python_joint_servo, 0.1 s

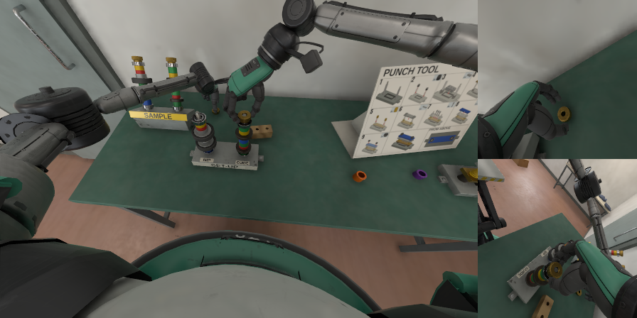R joints 98 27 -93 91 122 -65 -54, 424 41 218, 0 -1 -100, -35 93 -1, 28, tips 14 25 124, 24 68 125, 6 68 125, -10 40 63, -21 39 57. L joints 72 33 -84 69 42 -57 62, 653 194 44, 0 0 -100, -98 -21 0, 50, tips 15 -14 124, 24 -79 125, 6 -79 125, -10 -40 66, -21 -39 59. Torso joints 302. Base. Head 8 55. Camera 100 9 523, 51 8 -85, 14 -99 -1
right.servo_j([1.703, 0.478, -1.622, 1.590, 2.129, -1.138, -0.941])
right.gripper.move(0.028)
right.move_thumb(0.014, 0.025, 0.124)
right.move_index(0.024, 0.068, 0.125)
right.move_middle(0.006, 0.068, 0.125)
right.move_ring(-0.010, 0.040, 0.063)
right.move_little(-0.021, 0.039, 0.057)
left.servo_j([1.265, 0.574, -1.460, 1.204, 0.739, -0.993, 1.076])
left.gripper.move(0.050)
left.move_thumb(0.015, -0.014, 0.124)
left.move_index(0.024, -0.079, 0.125)
left.move_middle(0.006, -0.079, 0.125)
left.move_ring(-0.010, -0.040, 0.066)
left.move_little(-0.021, -0.039, 0.059)
torso.move(0.302)
base.move(0.000, 0.000, 0.000)
head.move(0.136, 0.955)

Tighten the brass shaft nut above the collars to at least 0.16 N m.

right.servo_j([1.831, 0.583, -1.762, 1.816, 1.928, -0.838, -0.377])
right.gripper.move(0.013)
right.move_thumb(0.017, 0.046, 0.118)
right.move_index(0.023, 0.058, 0.123)
right.move_middle(0.006, 0.057, 0.121)
right.move_ring(-0.010, 0.040, 0.061)
right.move_little(-0.020, 0.039, 0.055)
left.servo_j([1.264, 0.574, -1.460, 1.203, 0.739, -0.992, 1.076])
left.move_thumb(0.015, -0.014, 0.125)
left.move_middle(0.006, -0.080, 0.125)
